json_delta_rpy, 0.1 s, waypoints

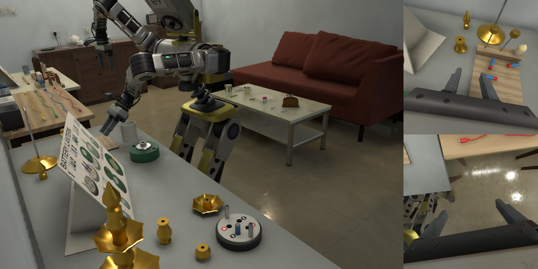R 160 -553 275, 0 0 -100, 0 -100 0, 110. L 421 -105 99, 73 -5 -68, -13 -99 -6, 42. Base. Camera 904 1127 614, -58 -70 -41, -75 66 -6

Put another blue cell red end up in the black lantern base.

{"right": {"position": {"x": 0.4, "y": 0.3, "z": -0.4}}, "left": {"position": {"x": 55.3, "y": -68.7, "z": -34.6}, "rotation": {"roll": -2.8, "pitch": 2.0, "yaw": -15.9}}}
